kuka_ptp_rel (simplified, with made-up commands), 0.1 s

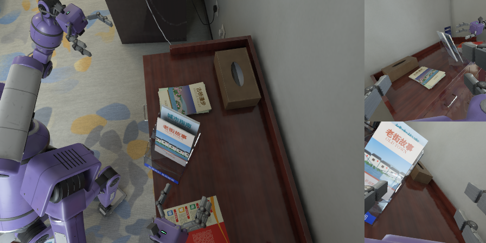R joints -12 30 88 123 129 -58 114, 325 -532 991, 97 22 -7, 23 -90 37, 128. L joints 73 49 13 113 -64 72 -29, 566 63 1065, 7 -99 -7, -100 -7 -2, 128. Torso joints 221. Camera 276 -571 1770, 27 24 -93, 61 -79 -2

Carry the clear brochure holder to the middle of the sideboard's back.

R: PTP_REL {A1 -0.43, A2 -0.20, A3 -0.22, A4 0.09, A5 0.48, A6 0.35, A7 -0.53}
R: GRIP(128.0)
L: PTP_REL {A1 0.16, A2 0.11, A3 0.03, A4 0.07, A5 0.04, A6 -0.03, A7 0.17}
SET_torso({t1 -1.0})
